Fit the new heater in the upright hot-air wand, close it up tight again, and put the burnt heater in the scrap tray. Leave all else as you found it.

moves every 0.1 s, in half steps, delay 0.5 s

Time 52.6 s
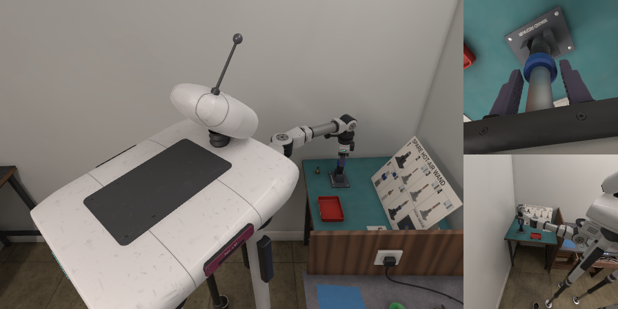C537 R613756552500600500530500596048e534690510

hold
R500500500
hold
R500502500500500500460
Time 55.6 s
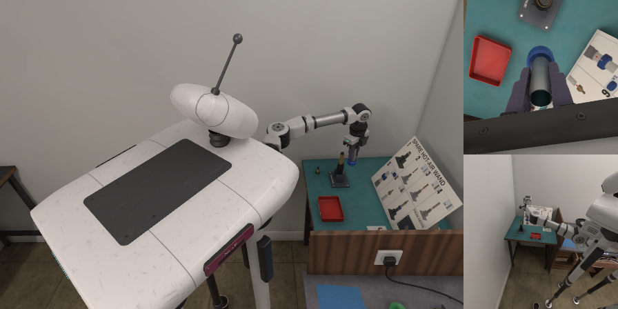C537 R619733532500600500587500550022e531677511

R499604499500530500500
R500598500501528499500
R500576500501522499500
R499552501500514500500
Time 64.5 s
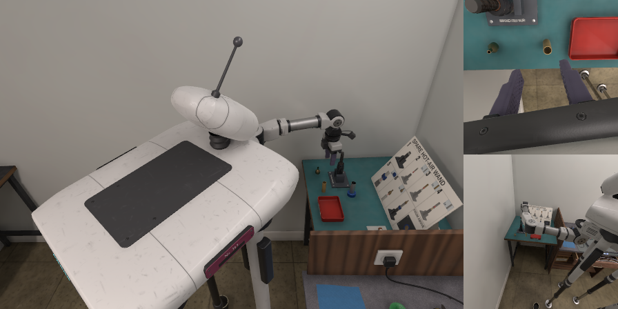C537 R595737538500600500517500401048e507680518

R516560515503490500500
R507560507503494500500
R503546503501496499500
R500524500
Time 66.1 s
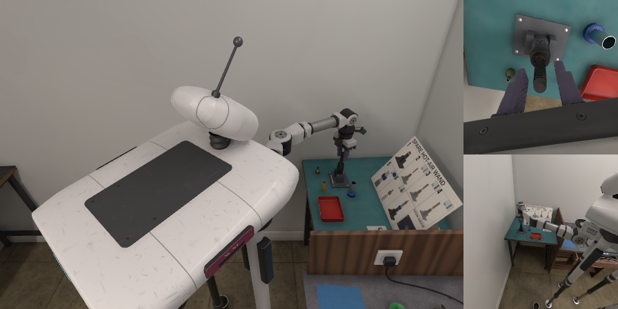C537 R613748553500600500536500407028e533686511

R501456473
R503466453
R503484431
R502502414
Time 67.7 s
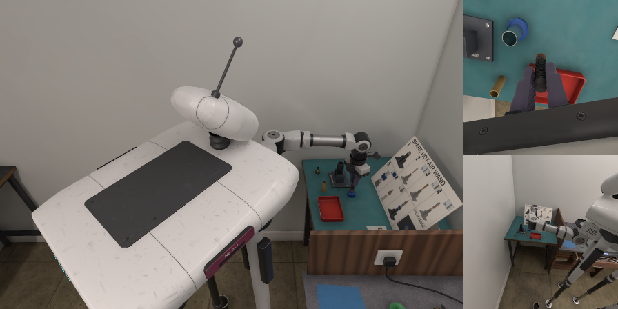C537 R616756511500600500536500407014e526690514

hold
R501502501500500500530
hold
hold
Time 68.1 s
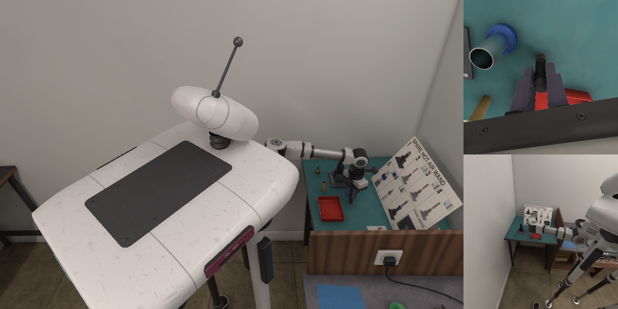C537 R616774510500600500536500407014e527699512

hold
hold
hold
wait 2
R500492500
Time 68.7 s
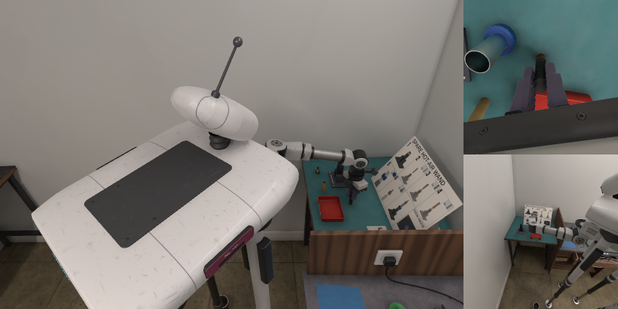C537 R616774510500600500536500407025e527699512

R500464500
R499436499
R500426494500504500500
R503434489500512503500
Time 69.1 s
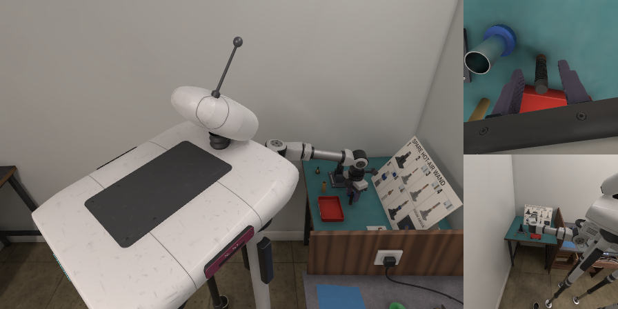C537 R616774510500600500536500407044e527699512

R509456470500528503500
R519476449500548503500
R527494426499570504500
R531502413499584504500
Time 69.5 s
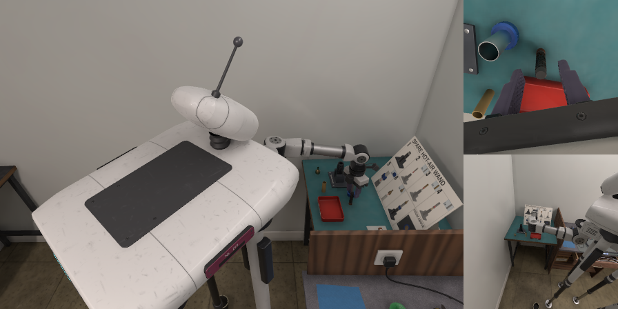C537 R616763509501600500535500406044e526693513

R533506405500590506500
R535506403502592504500
R535508400503592503500
R535508403503592503500
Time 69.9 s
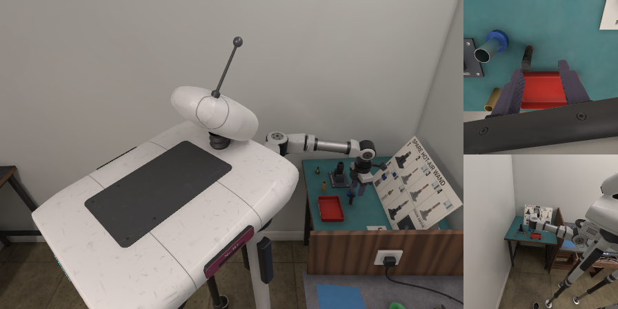C537 R620757499498600500502500400044e532689511

R535510409503590503500e559506459
R531518419503586503500e552512461
R524542437504582501500
R517560456504576501500
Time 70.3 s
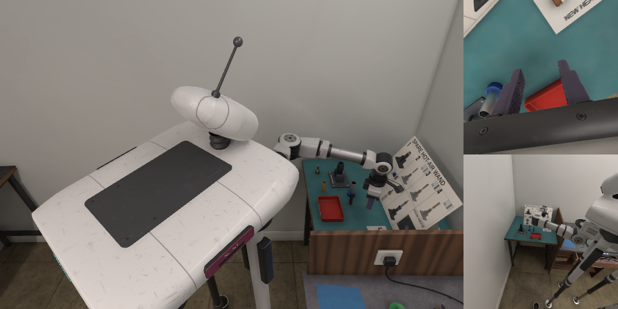C537 R627758479496600503439500421044e544689505

R508568477503560500500
R503558491503542500500
R500534500500522500500
hold
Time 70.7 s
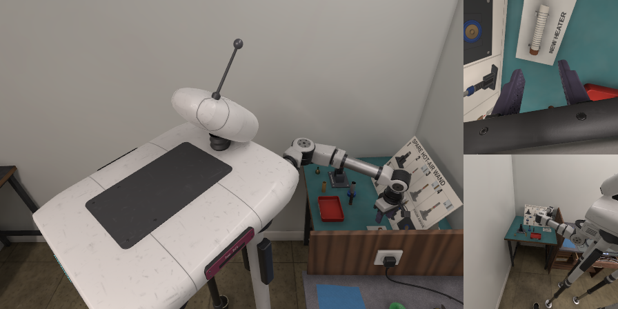C537 R634763462498600509404500473044e555691497

hold
hold
R499520501
R497542503
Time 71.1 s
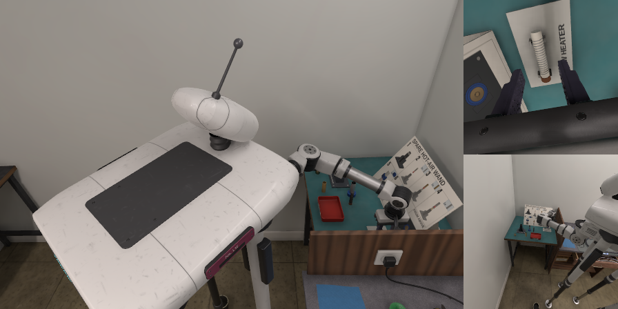C537 R635775459500599511400500506044e557696494

R497548506
R500538506
R500520503
R500506500
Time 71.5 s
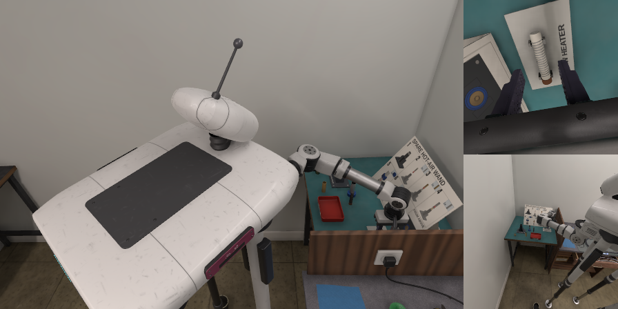C537 R635775459501599510400500506044e557696495

R499500501
hold
hold
hold
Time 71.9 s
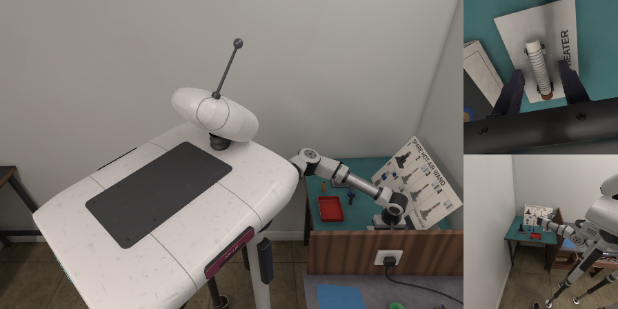C537 R635784460500599510400500506044e557701494

R500500500500500500460
R500500500500500500460
R500500500500500500460
hold
R500500500500500500464
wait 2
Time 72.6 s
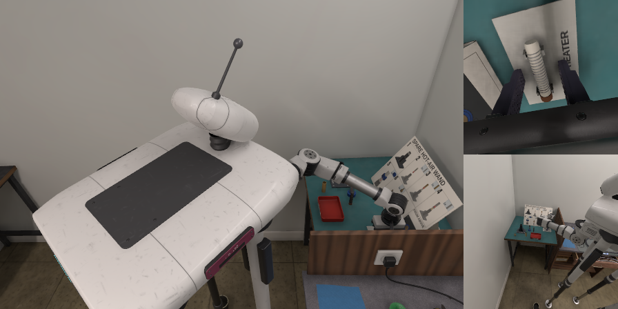C537 R634784460500599510400500506044e557701494

hold
R501488499499498499500
R500468497494492500500
R498442496489486500500
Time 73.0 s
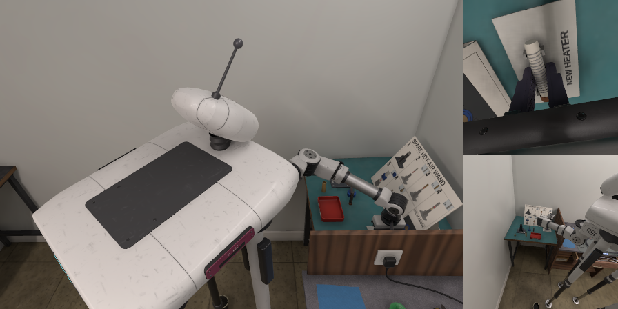C537 R634784460500599510400500506015e557701494

R498420496484480502500
R497408503479474499500
R496406516473466496500
R489418537467458494500
R487436560462450491500
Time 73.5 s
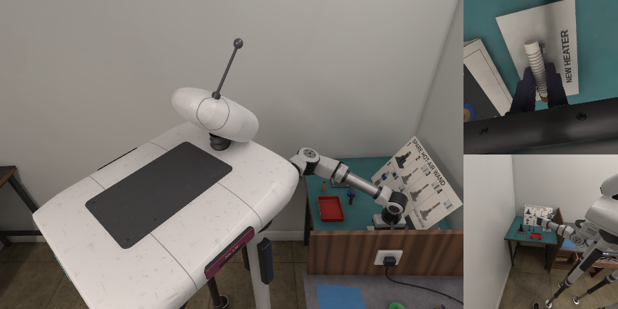C537 R634781460501600509400500504014e556699495

R483454578459446485500
R483468589460444481500
R484476598461444477500
R487480601463444472500
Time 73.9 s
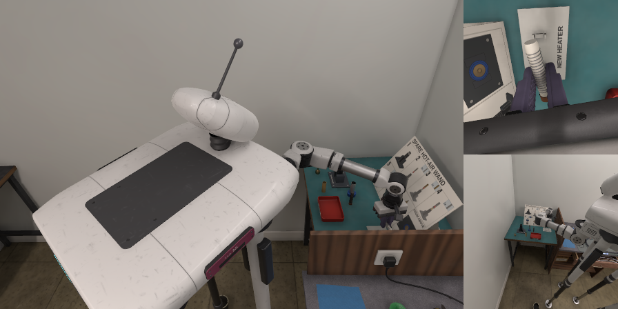C537 R634761461503600491402501481014e547693503

R487478604467442468500
R487476606471442464500
R485474611475442459500e391572492
R485474613479442458500e399576481
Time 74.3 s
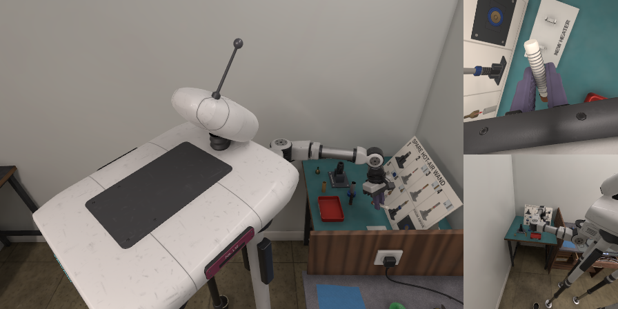C537 R630752476519593470415501448014e530698511

R484476615484442456500
R484474615489442456500
R483474616493442455500
R478472618499442455500
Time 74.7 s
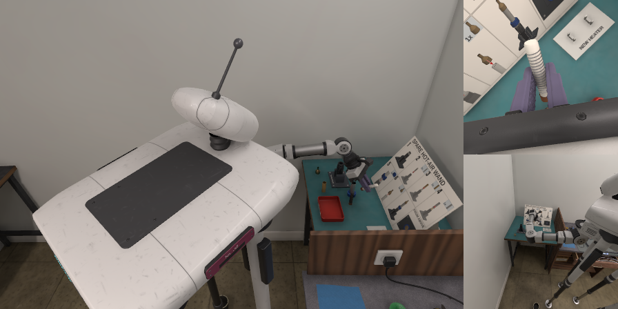C537 R627746501558573465448500414014e500714514

R475476609502446458500
R478482595505452463500
R482504574506462470500
R486532555507472479500
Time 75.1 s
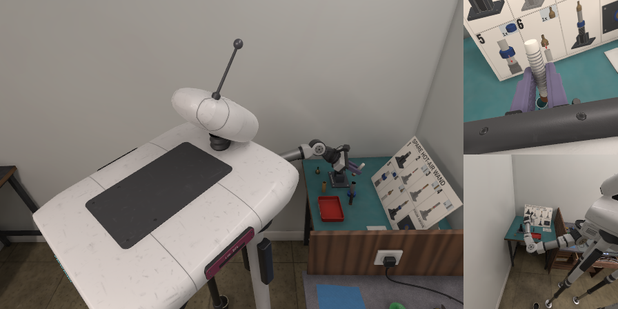C537 R624742522585550486484500401014e487725510

R491548536505482489500
R499546516
R502534504501498499500
hold
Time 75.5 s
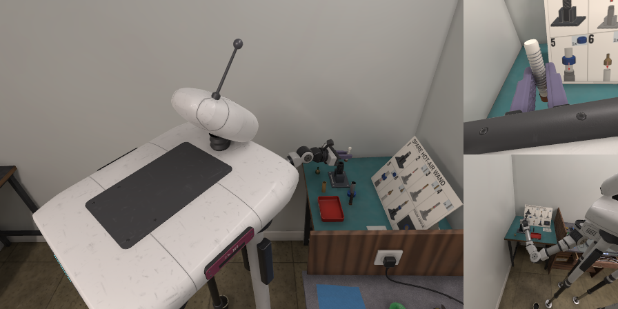C537 R619736546595522522523500403014e480740500

hold
R501500499
hold
hold
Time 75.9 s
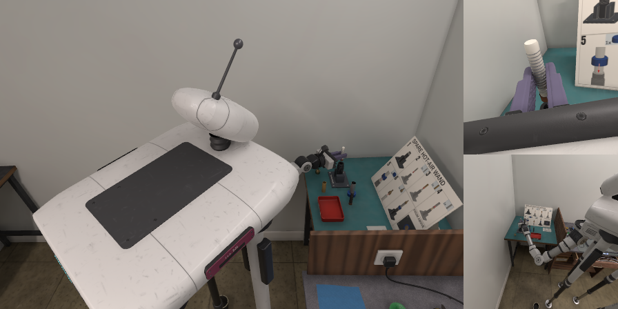C537 R617745554593511536536500407014e482751491

hold
R499502499
R499504499
R499504499
hold
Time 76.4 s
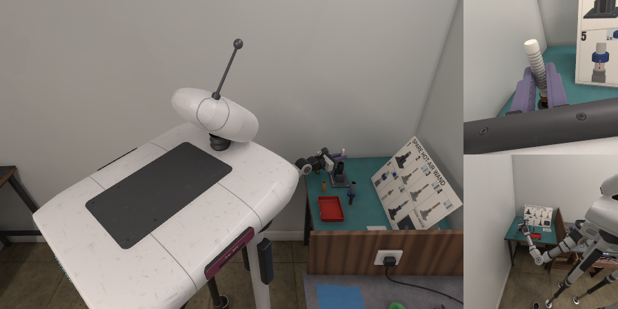C537 R617746554593510536536500407014e483751491

hold
hold
hold
hold
R499502501
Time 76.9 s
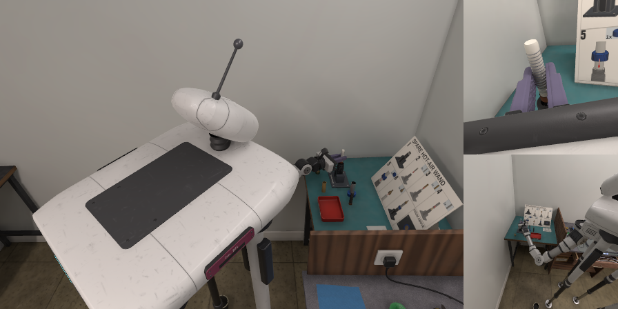C537 R616747554593510536536500407014e482751491

hold
R500502500
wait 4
R500502500
R500504500
R500506500
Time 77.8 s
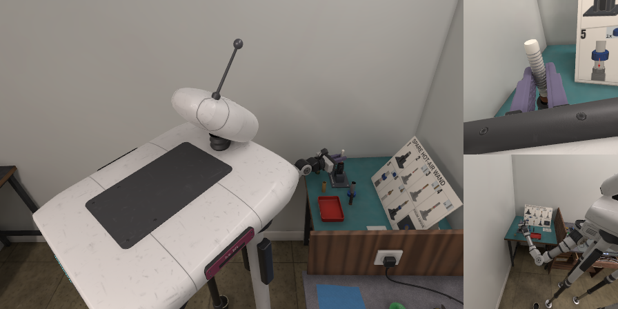C537 R616747554593510536536500407014e482751491

R499506501e501510499
R499508501e501514499
R500510500e500512500
R500508500e500508500
R500508500e500508500
R500506500e500508500
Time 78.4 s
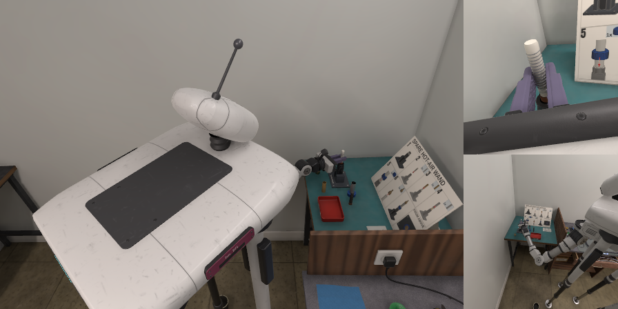C537 R616748554593510536536500407014e482751491

R500506500e500506500
Re500504500
hold
hold
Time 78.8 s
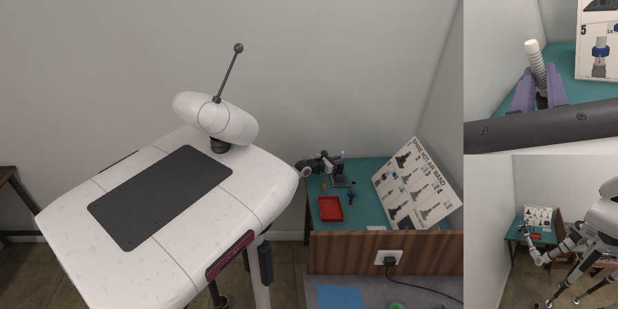C537 R616750554593510536536500407014e482754491

hold
R500504500499500501534
hold
hold
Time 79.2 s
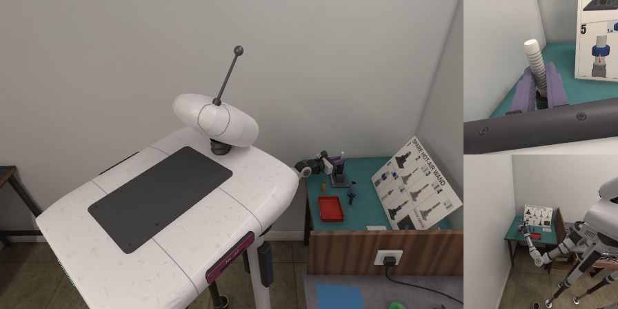C537 R616750554593510536536500407014e482755491

hold
hold
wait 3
R494496497
R479484491
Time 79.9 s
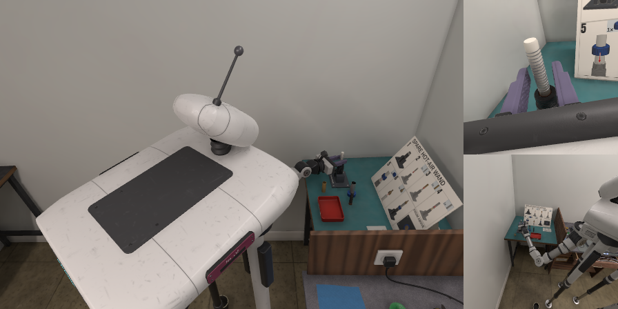C537 R616751554593511536536500407044e482755491

R463470484500500503500
R454462478497504511500e459492497
R456460477492508523500e457462525
R468468478485514544500e466416564
R480478478481518560500e485378591
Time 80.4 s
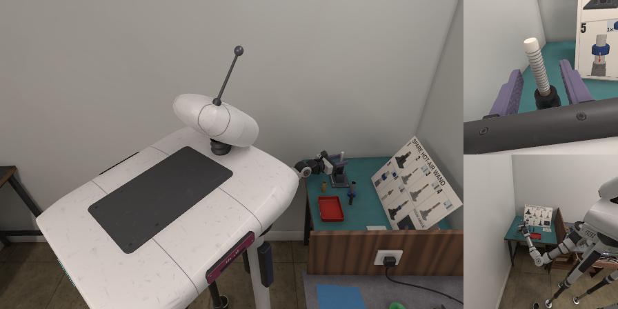C537 R615750553593511536536500407048e481756490

R484488476482520565500
R480504475483520567500
R475522474487522568500
R471542472490522568500
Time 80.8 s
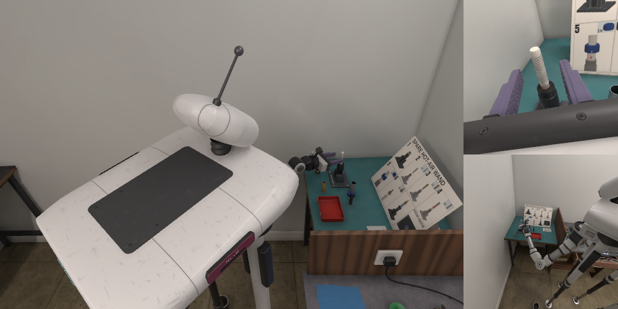C537 R606743549592523532533500406048e473748494

R468560472493520565500
R468574472494518564500
R464582471497518567500
R464578474500518564500
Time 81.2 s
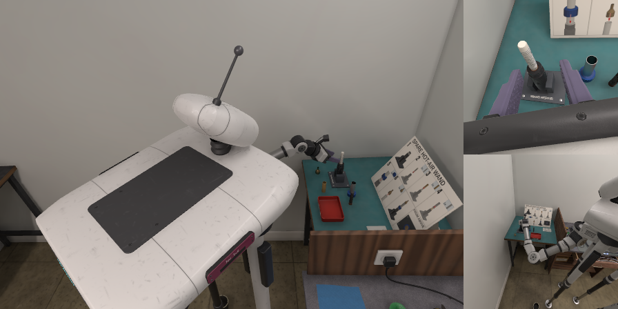C537 R602742544573567514519500402048e476722511

R470566479501516554500
R478546485501512540500
R489522492500506520500
R496506499
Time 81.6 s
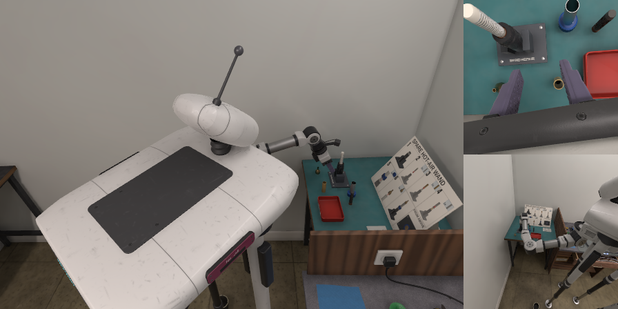C537 R595755538535594502504500400048e489708517

hold
hold
R500522500
R501542501
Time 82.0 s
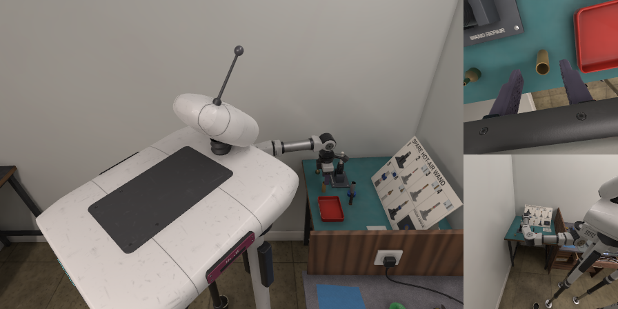C537 R590768534501600500494500400048e500705517

R501548501
R501540501
R500522500
hold
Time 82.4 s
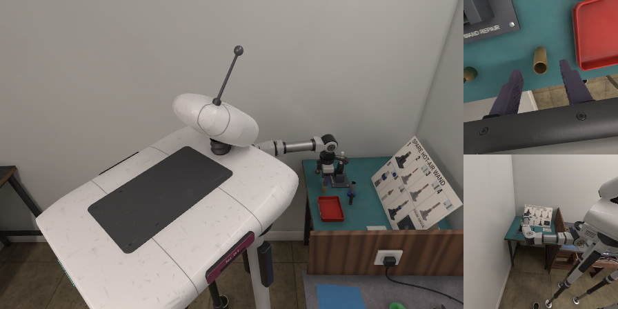C537 R590768534500600500493500400048e500705517

hold
R500500500500500500465
hold
hold
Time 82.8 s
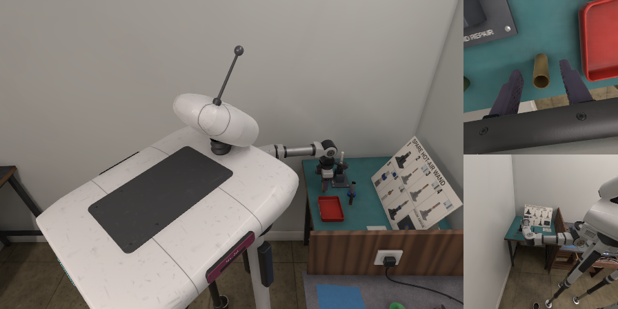C537 R590777534500600500493500400048e501709517

hold
hold
hold
R500496500
R500476500500496500500
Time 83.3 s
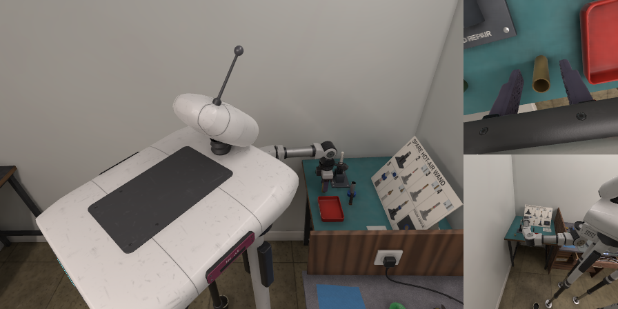C537 R590778534500600500493500400044e501709517

R500450500500494500500
R500420500500490500500e497468506
R499398501500488500500e502458507
R500388500499488501500e503448506
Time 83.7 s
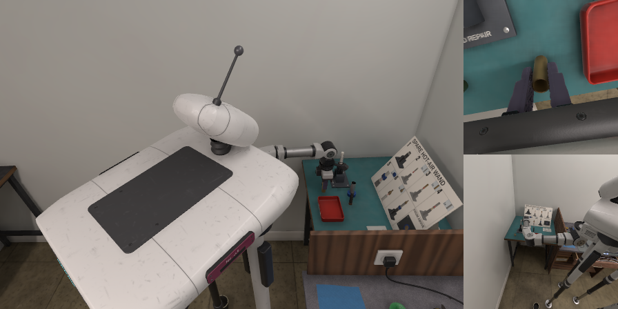C537 R590778534500600500493500400019e501709517

R500388500499488501500e504444504
R501392501500486500500e506444503
R503398503500486500500e508448500
R514404511500484500500e527450498
